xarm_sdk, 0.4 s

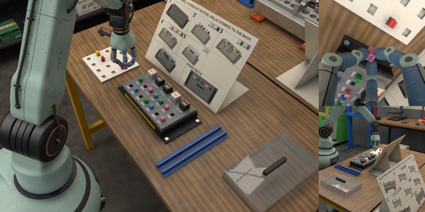R 427 189 88, 1 1 -100, 98 -20 1, 11, tips 0 -14 146, 12 7 146, -12 6 146. Base. Camera -138 -516 861, 48 45 -76, 68 -73 0
arm.set_servo_cartesian([426.7, 189.4, 87.9, 179.4, -0.8, 78.7])
arm.set_gripper_position(68)
arm.move_thumb(0.0, -14.1, 146.1)
arm.move_index(12.0, 6.6, 146.1)
arm.move_middle(-11.6, 6.5, 146.1)
base.move(0.0, 0.0, 0.0)

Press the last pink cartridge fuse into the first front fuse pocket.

arm.set_servo_cartesian([386.4, 117.5, 83.0, 179.7, -0.4, 78.0])
arm.set_gripper_position(0)
arm.move_thumb(0.0, -7.6, 142.9)
arm.move_index(2.8, 1.4, 141.4)
arm.move_middle(-2.4, 1.2, 140.7)
